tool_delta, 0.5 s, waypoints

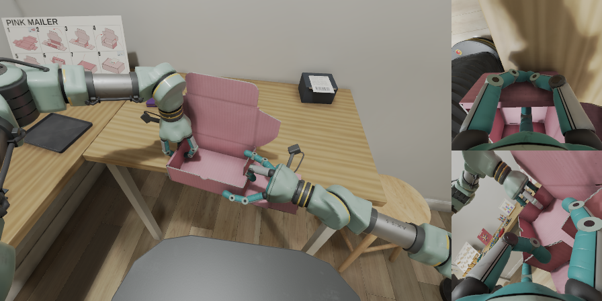R 30 448 344, -88 3 48, 11 98 14, 99, tips 0 27 98, 65 31 148, -63 37 147. L -136 511 448, 0 100 1, -18 -1 98, 2, tips 0 4 144, 6 -3 142, -14 -9 143. Base. Head 8 48. Camera 1339, 0 74 67, 100 0 0

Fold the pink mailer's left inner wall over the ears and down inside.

R500507500499500504505t500500500i501515495m501500500 L499497516501500502514t500479486i477513482m524515483 B500500500
